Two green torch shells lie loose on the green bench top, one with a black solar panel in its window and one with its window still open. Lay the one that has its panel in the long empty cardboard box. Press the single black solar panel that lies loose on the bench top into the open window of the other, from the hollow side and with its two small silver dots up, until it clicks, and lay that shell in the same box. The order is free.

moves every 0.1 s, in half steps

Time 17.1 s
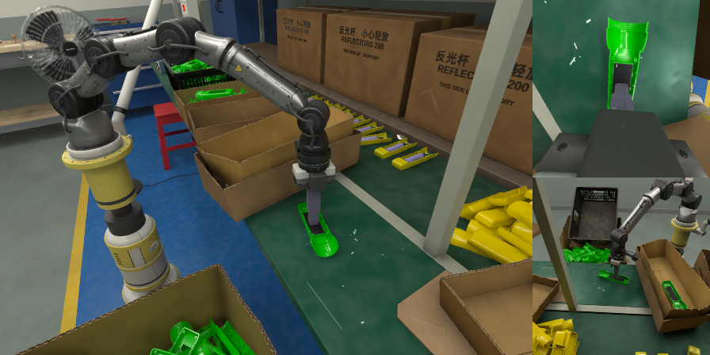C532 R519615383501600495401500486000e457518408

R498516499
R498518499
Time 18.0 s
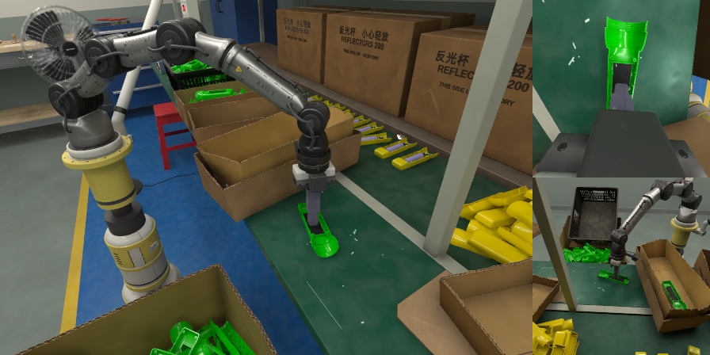C532 R518614383501600495401500486000e457518408

R503464492510498502540
R502480494508498501540
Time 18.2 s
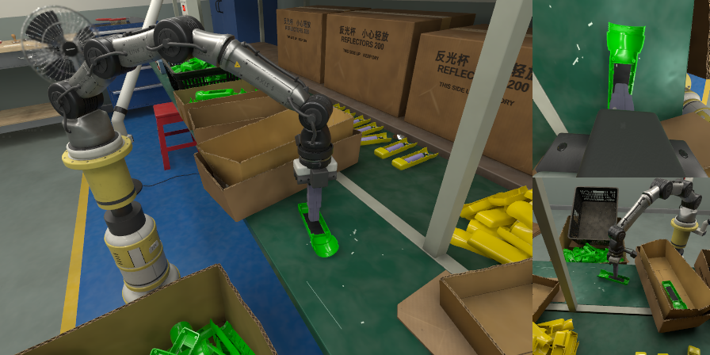C532 R519610382500600499401500486002e457517407

R501494498503500499540
R500500500500500500540
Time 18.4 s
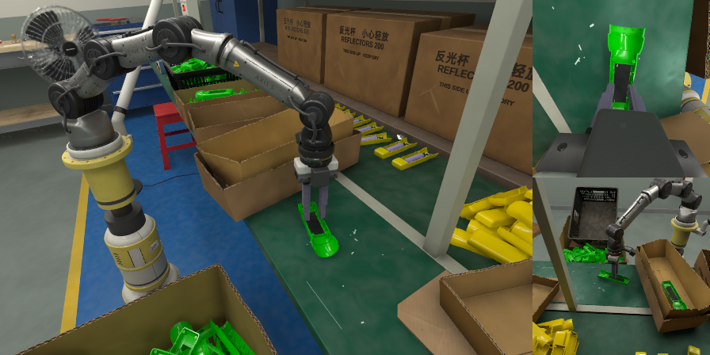C532 R519609382500600500401500485031e457517406

R500500500500500500527
hold
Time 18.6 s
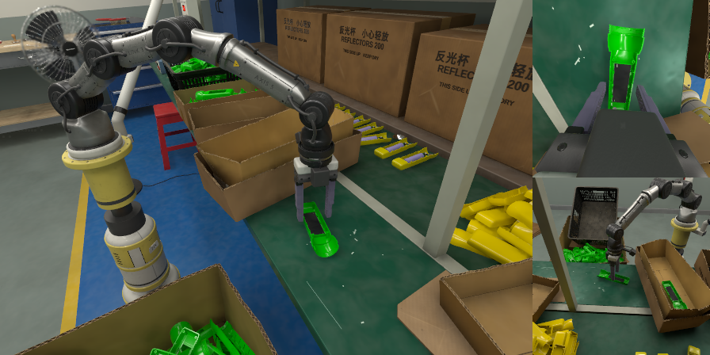C532 R519609382500600500401500485058e457517406

hold
hold
R500502500
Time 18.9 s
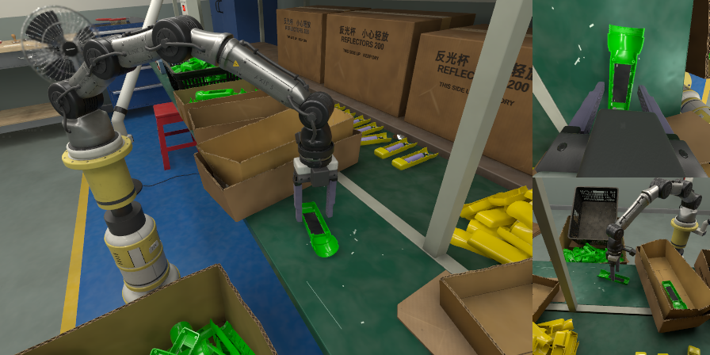C532 R519609382500600500401500485058e456517406

R500514500
R500526500
